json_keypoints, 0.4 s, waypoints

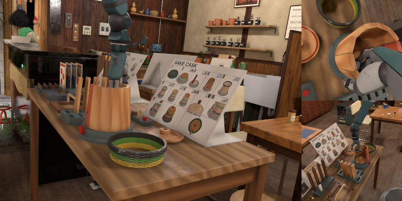R 525 284 156, 39 46 -80, -52 -61 -60, 14, tips 16 45 122, 23 72 99, 5 75 105. Base. Camera 360 -691 323, 26 94 -20, 96 -25 9
{"arm": {"points": [478.7, 228.8, 251.7, 533.7, 294.1, 165.7, 516.4, 273.5, 145.6], "thumb": [16.2, 44.8, 122.2], "index": [22.9, 72.1, 99.4], "middle": [5.2, 74.7, 104.6]}, "base": [0.0, 0.0, 0.000]}

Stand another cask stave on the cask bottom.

{"arm": {"points": [478.3, 228.8, 267.1, 533.2, 293.9, 181.0, 516.1, 273.6, 161.1], "thumb": [16.9, 46.5, 121.8], "index": [22.9, 72.7, 99.3], "middle": [5.2, 75.3, 104.6]}, "base": [0.1, 0.0, -0.001]}
